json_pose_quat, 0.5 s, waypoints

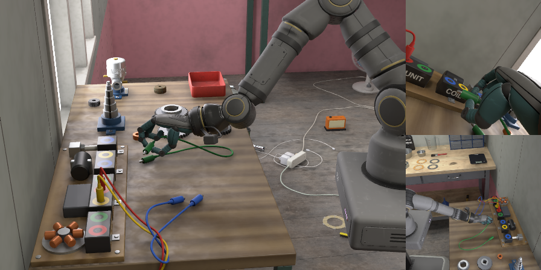R 600 31 66, 58 13 -80, 81 -20 55, 4, tips 15 26 90, 15 48 92, 5 38 53. Camera 371 1163 645, 9 -90 -43, -100 -9 0
{"arm": {"position": [0.600, 0.031, 0.066], "rotation": [0.146, 0.724, 0.615, 0.277], "gripper": 0.004, "thumb": [0.015, 0.026, 0.090], "index": [0.015, 0.048, 0.092], "middle": [0.005, 0.038, 0.053]}}

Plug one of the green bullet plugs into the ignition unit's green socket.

{"arm": {"position": [0.613, 0.041, 0.080], "rotation": [0.236, 0.580, 0.735, 0.260], "gripper": 0.000, "thumb": [0.015, 0.030, 0.089], "index": [0.016, 0.045, 0.090]}}
